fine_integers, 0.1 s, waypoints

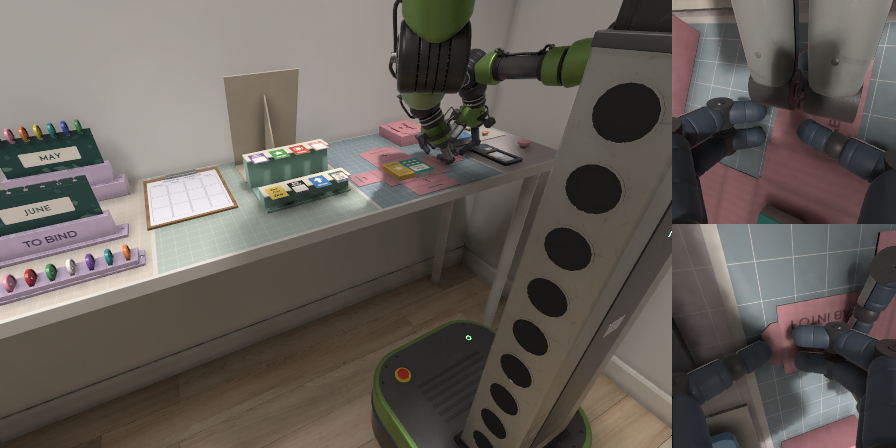R 374 -182 805, 2 28 -96, 4 96 28, 15, tips 0 -18 130, 12 15 131, -12 15 131. L 400 -126 809, 38 -48 -79, -92 -9 -38, 22, tips 0 18 127, 12 -21 131, -12 -21 131. Base. Camera -304 576 1199, 74 -39 -55, -48 -88 -3
37376,-18170,80547,734,30979,4483,1548,0,-1792,12953,1151,1472,13055,-1152,1462,13056,40007,-12600,80899,20439,-20739,9783,2229,0,1828,12671,1152,-2116,13066,-1151,-2105,13077,0,0,0

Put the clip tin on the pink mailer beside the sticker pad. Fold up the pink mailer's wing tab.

37297,-17926,80514,725,30981,4587,1377,0,-1544,12975,1152,1500,13070,-1151,1490,13071,40111,-12505,80374,20449,-20777,9805,3187,0,2828,13271,1151,-2081,13118,-1152,-2122,13114,15,28,3
